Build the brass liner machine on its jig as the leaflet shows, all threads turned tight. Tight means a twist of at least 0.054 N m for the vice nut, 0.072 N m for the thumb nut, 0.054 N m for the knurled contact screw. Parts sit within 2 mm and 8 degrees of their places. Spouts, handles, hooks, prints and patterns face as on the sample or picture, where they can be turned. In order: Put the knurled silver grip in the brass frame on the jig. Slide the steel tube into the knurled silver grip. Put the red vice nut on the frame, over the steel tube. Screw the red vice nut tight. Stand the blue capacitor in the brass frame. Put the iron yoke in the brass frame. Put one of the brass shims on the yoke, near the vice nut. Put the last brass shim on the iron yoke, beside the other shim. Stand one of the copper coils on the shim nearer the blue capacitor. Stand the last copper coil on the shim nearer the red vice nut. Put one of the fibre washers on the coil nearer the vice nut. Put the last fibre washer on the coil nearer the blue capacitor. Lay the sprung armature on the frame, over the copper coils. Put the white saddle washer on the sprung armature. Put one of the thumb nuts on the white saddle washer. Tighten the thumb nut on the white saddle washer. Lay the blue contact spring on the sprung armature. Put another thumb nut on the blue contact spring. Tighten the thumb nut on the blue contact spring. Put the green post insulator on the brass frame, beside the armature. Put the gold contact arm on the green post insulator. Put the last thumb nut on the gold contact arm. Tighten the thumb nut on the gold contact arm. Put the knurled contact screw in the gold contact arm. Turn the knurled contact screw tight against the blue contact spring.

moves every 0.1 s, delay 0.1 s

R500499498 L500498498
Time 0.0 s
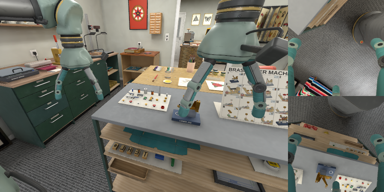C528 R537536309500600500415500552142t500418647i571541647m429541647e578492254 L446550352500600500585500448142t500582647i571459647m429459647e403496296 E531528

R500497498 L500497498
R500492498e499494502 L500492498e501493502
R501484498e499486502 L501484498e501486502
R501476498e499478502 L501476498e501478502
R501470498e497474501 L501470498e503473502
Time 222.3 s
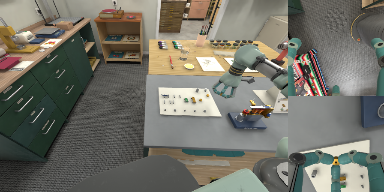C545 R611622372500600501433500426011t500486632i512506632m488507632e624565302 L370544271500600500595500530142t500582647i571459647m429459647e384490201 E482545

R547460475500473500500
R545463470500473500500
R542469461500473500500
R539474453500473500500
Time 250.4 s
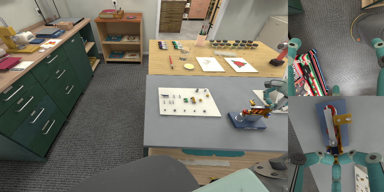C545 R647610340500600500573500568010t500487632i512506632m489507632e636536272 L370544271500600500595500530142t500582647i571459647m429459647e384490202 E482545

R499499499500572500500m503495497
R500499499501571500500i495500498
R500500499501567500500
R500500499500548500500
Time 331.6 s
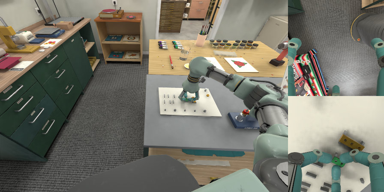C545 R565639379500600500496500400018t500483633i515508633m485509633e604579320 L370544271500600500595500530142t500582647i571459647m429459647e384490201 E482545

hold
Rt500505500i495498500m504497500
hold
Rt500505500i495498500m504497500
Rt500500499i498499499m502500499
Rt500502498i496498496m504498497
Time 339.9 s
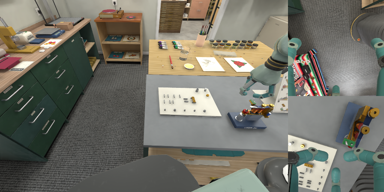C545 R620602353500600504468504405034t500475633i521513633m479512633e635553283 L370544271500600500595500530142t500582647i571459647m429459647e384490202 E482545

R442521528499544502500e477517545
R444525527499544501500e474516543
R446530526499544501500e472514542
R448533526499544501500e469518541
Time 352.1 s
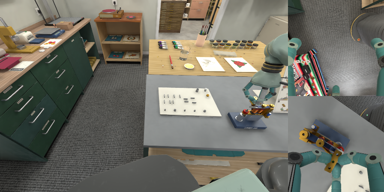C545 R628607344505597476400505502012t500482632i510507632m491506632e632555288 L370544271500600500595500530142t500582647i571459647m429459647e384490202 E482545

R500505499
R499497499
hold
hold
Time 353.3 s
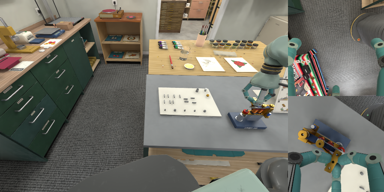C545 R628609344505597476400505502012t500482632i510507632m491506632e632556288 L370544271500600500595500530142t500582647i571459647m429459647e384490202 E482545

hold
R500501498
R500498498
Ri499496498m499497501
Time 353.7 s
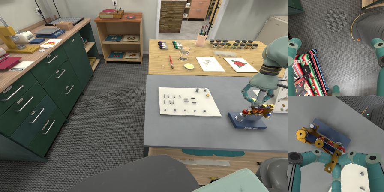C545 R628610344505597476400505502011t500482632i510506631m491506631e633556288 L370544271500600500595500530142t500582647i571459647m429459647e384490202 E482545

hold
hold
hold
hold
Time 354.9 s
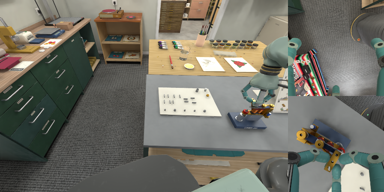C545 R628610344505597476400505502018t500478632i513508631m488508632e632556288 L370544271500600500595500530142t500582647i571459647m429459647e384490202 E482545

R499496499i503501501m496502501
R499490499t500502501
R499483499i503501501m496501501
R499478499
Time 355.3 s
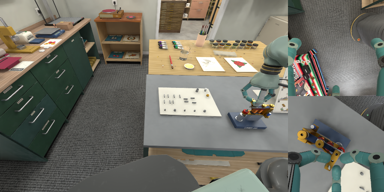C545 R628607344505597476400505502021t500480632i516509632m485510632e632556288 L370544271500600500595500530142t500582647i571459647m429459647e384490202 E482545

R500477499i501501500
R500480499
R500485499
hold
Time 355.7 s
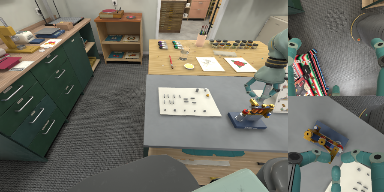C545 R628601344504597476400505502022t500481633i516510632m483510633e632555289 L370544271500600500595500530142t500582647i571459647m429459647e384490202 E482545

hold
hold
R494502506501500500500
R487505516503499500500t500503499i497498499m503498498
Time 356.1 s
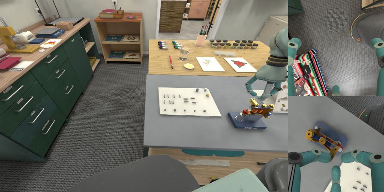C545 R628600344505597476400505502023t500481633i516510632m483510633e632555289 L370544271500600500595500530142t500582647i571459647m429459647e384490202 E482545

R478511532505498501500t500501500i500500501m501500500
R471515544507497502500t500502499i498498499m503498499
R467521551508496502500t500500501i500500501m500500501
R466526552509496502500
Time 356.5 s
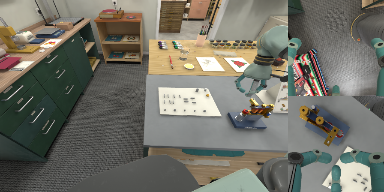C545 R621604356504598481400504500019t500482632i515509632m485509632e628557296 L370544271500600500595500530142t500582647i571459647m429459647e384490202 E482545

R468532549509496502500
R470536547509496502500
R471539545509496502500
R473541542509496502500
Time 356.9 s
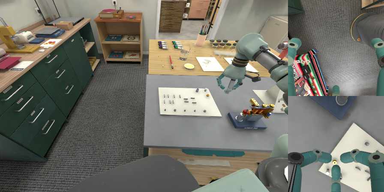C545 R610616374502600491400501495019t500482633i515509633m485509633e619564308 L370544271500600500595500530142t500582647i571459647m429459647e384490201 E482545

R477540535508497501500
R483537526506497501500
R490530515
R496522506502499500500
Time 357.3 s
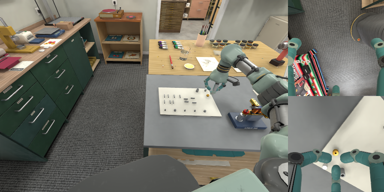C545 R602631387500600499400500491019t500482633i515509633m485509633e609574317 L370544271500600500595500530142t500582647i571459647m429459647e384490201 E482545

R499512500
hold
hold
hold
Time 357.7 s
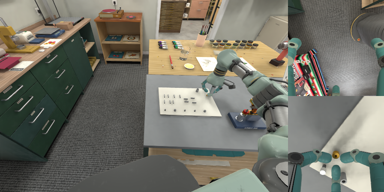C545 R602635387500600500400500491019t500482633i515509633m485509633e608576317 L370544271500600500595500530142t500582647i571459647m429459647e384490201 E482545

hold
R500500499
R500502499
R500504499
R500505499
R500506498
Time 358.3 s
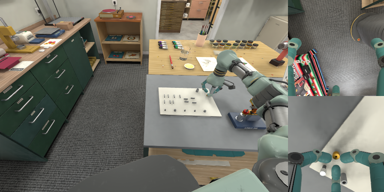C545 R602636387500600500400500491019t500482633i515509633m485509633e608576317 L370544271500600500595500530142t500582647i571459647m429459647e384490201 E482545

R500506498
R500506498
R500505499
R500504499
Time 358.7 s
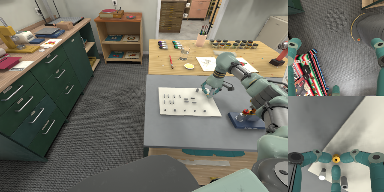C545 R602638387500600500400500491019t500482633i515509633m485509633e608577317 L370544271500600500595500530142t500582647i571459647m429459647e384490201 E482545

hold
hold
hold
Rt500502500i498499500m501499500
Rt500505500i495497500m504497500
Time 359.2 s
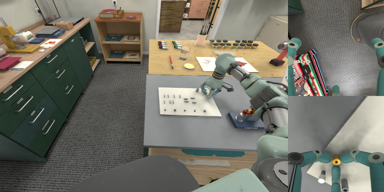C545 R602640387500600500400500491019t500483633i515509633m485509633e608578317 L370544271500600500595500530142t500582647i571459647m429459647e384490201 E482545

Rt500505500
Rt500505500i495497500m504498500
Rt500501499i498499498m502499499
Rt500502497i495497495m504498496
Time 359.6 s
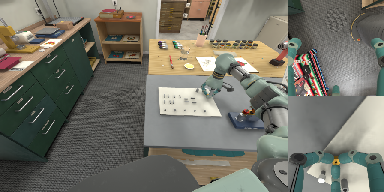C545 R602640387500600500400500491012t500486634i512507634m487507634e608578317 L370544271500600500595500530142t500582647i571459647m429459647e384490201 E482545

Rt500503497m505498496
hold
Rt500503498i496498498m504498498
hold
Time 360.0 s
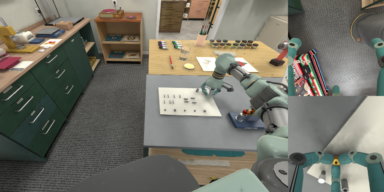C545 R602640387500600500400500491011t500486632i512507632m488507632e608578317 L370544271500600500595500530142t500582647i571459647m429459647e384490201 E482545

hold
R499487499
R500475497501498500500
R504460492501489500500
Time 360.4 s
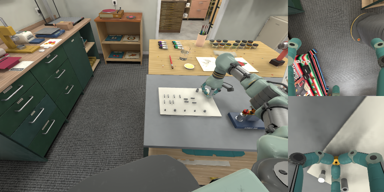C545 R602637387500600500400500491011t500487632i512507633m488507632e608577317 L370544271500600500595500530142t500582647i571459647m429459647e384490201 E482545

R510453483500479500500
R515453477500468500500
R518456473500462500500
R519461471500459500500
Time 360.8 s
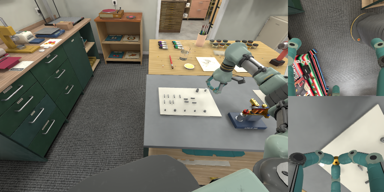C545 R606622381500600501408501460011t500487632i512507633m488507632e616570311 L370544271500600500595500530142t500582647i571459647m429459647e384490201 E482545

R519462470499458500500
R519463470499458500500
R519464470499458500500
R520466469500458500500
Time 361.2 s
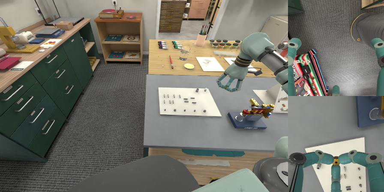C545 R612611372500600501435501424011t500487632i512507633m488507632e622566305 L370544271500600500595500530142t500582647i571459647m429459647e384490201 E482545

R521469467500458500500
R523474464500458500500
R524477462500458500500
R525479461500459500500
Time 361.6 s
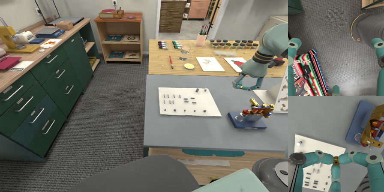C545 R619601361500600501479501402011t500487632i512507633m488507632e629559295 L370544271500600500595500530142t500582647i571459647m429459647e384490202 E482545

R525481462500459500500
R522491468500464500500
R517503477499471500500
R510513489499482500500
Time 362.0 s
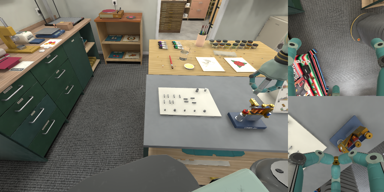C545 R627596349500600501526501403011t500487632i512507633m488507632e635551281 L370544271500600500595500530142t500582647i571459647m429459647e384490202 E482545

R505516498
R501512501
hold
hold
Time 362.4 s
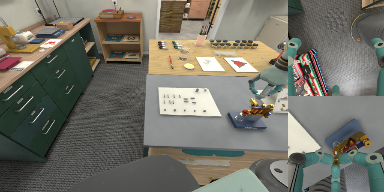C545 R629601348500600500536500407011t500487632i512507633m488507632e636549278 L370544271500600500595500530142t500582647i571459647m429459647e384490202 E482545

Rt500502499i496497497m505498497
hold
hold
R499501499500500499500
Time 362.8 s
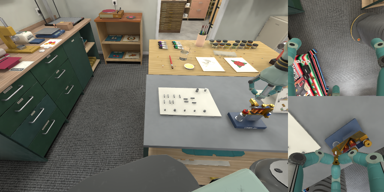C545 R629601348500600500536500407011t500486632i512506632m488507632e636549278 L370544271500600500595500530142t500582647i571459647m429459647e384490202 E482545

R499504499
R499506499499500499500
R500506499499500499500
R500505498
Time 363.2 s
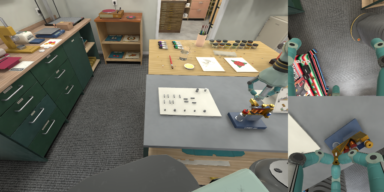C545 R629603348501600499536499407011t500486632i512506632m488506632e636549278 L370544271500600500595500530142t500582647i571459647m429459647e384490202 E482545

R500505498
R499505498
R499506499
R500506499
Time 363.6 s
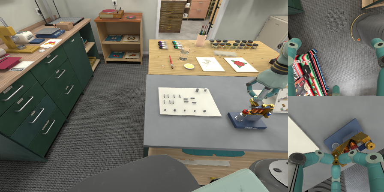C545 R629605348501600499536499407011t500486632i512506632m488506632e636550278 L370544271500600500595500530142t500582647i571459647m429459647e384490202 E482545

R500504499
hold
R500498499
R500498499
hold
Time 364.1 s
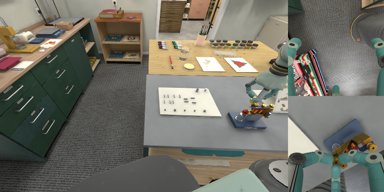C545 R629606348501600499536499407011t500486632i512506632m489506631e636550279 L370544271500600500595500530142t500582647i571459647m429459647e384490202 E482545

hold
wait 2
R500499498500523500500t500501499i496499498m502499499
R500499498501546500500
R500499498501564500500
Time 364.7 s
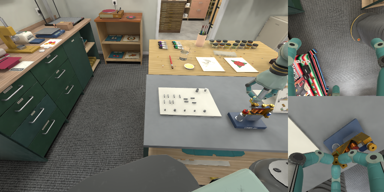C545 R629606348501600499525499403011t500486633i512506632m489506632e636549279 L370544271500600500595500530142t500582647i571459647m429459647e384490202 E482545

R500499499501568500500t500502499
R500499499501568500500t500503499
R500499499501569500500m503499498
R500499498501568500500t500503498i495498497
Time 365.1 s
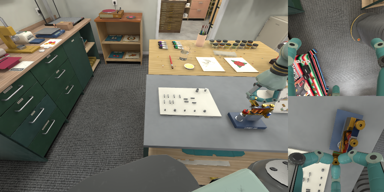C545 R629606348500600499456500410012t500486632i512506632m488506632e636549278 L370544271500600500595500530142t500582647i571459647m429459647e384490202 E482545

R500499498501569500500m503498498
R500499498500569500500
R500498498500569500500
R499499498500568500500e500502501
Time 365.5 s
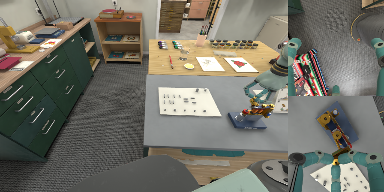C545 R630606348500600500404500471011t500486632i512506632m488507631e636547278 L370544271500600500595500530142t500582647i571459647m429459647e384490202 E482545

R499499498500568500500
R499499498500568500500
R499499498500569500500
R499498498500569499500
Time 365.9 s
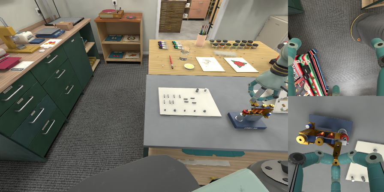C545 R629606348500600500413500549011t500486632i512506632m488507632e636547278 L370544271500600500595500530142t500582647i571459647m429459647e384490202 E482545

R499498498500569499500
R499498498501569500500
R499499498501569500500
R499498498501568500500
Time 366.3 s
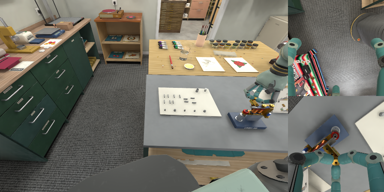C545 R629606348500600500487500599011t500486632i512506632m488507632e636544278 L370544271500600500595500530142t500582647i571459647m429459647e384490202 E482545

R499499498500568500500e499497502
R499498498500568500500t500502499
R499499498500569500500
R500498498501569500500
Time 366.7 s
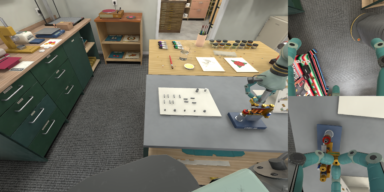C545 R629606348500600500555500583011t500487632i512506632m488507632e635543278 L370544271500600500595500530142t500582647i571459647m429459647e384490202 E482545

R500498498501569499500m503497498e498491502
R499498498501569499500
R499499499500565500500i495499497
R499498499501546500500
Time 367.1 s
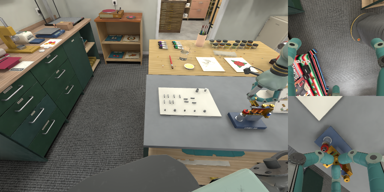C545 R629606348501600500599499516011t500487632i512506632m488507632e635539278 L370544271500600500595500530142t500582647i571459647m429459647e384490202 E482545

hold
R499498498
R500499498500501500500
hold
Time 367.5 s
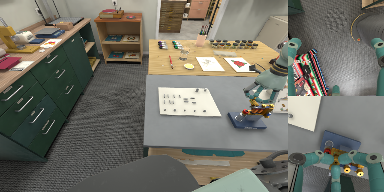C545 R629606348501600500597499476011t500487632i512507632m488506632e634536279 L370544271500600500595500530142t500582647i571459647m429459647e384490202 E482545

hold
R499498498i496498498m502498499
Rt500501500i499499500m501499500
R499498498500496500500t500499500i501500500m499500500
R499496498500477500500t500498500i501501500m499501500
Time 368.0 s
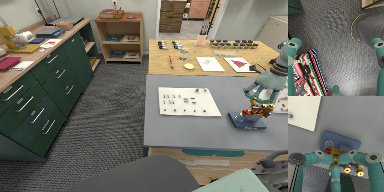C545 R629606348501600500597499476012t500486632i512507633m488506632e634536279 L370544271500600500595500530142t500582647i571459647m429459647e384490202 E482545

R500495498500456500500
R500495499500439500500
R500497499500434500500e503517501
R499498499500432500500
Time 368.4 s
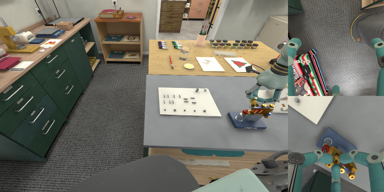C545 R629605348501600500599499517015t500485632i513508633m487507632e635538278 L370544271500600500595500530142t500582647i571459647m429459647e384490202 E482545

R500498498500432500500
R499498498500432500500i501500500m499501501
R500499498499432500500
R499499498499432500500
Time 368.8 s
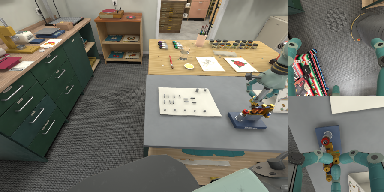C545 R629605348500600500547499588015t500484632i514508633m487508632e636543278 L370544271500600500595500530142t500582647i571459647m429459647e384490202 E482545

R500499498499432500500
R500498498500432500500t500499501
R500498498500432500500
R500498498500432500500
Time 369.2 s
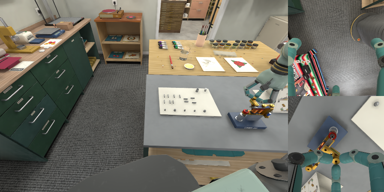C545 R629605348500600500478500598016t500484632i514508633m486508633e636544278 L370544271500600500595500530142t500582647i571459647m429459647e384490202 E482545

R499499498500433500500
R500499499500433500500
R500499499500432500500
R500498499500432500500
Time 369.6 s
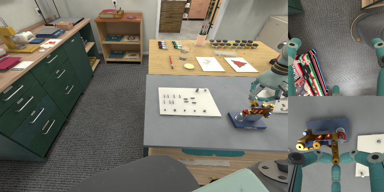C545 R629605348500600500415500552016t500484633i514508633m486508633e636545278 L370544271500600500595500530142t500582647i571459647m429459647e384490202 E482545

R499498499500432500500
R499499498500432500500
R500499498500432500500
R500499498499432500500
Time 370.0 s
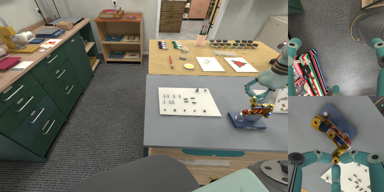C545 R629605348500600500407500464016t500484633i514508633m486508633e636547278 L370544271500600500595500530142t500582647i571459647m429459647e384490202 E482545

R500498499500432500500
R499499499500432500500
R500498499500432500500
R500499499500432500500
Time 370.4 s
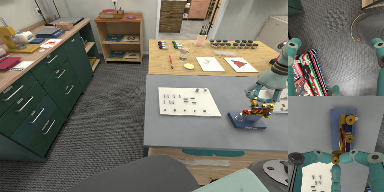C545 R629605348500600500462500407016t500484633i514508633m486508633e636548278 L370544271500600500595500530142t500582647i571459647m429459647e384490202 E482545

R500500499500436500500
R499501499500455500500
R499500499500477500500
hold
